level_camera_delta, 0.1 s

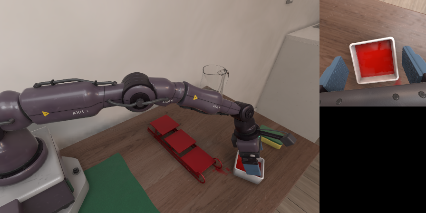R 303 471 346, 40 89 -21, -46 0 -89, 94. Camera 1320, 0 61 80, 100 0 0

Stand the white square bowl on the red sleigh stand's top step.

R501521500500500500500
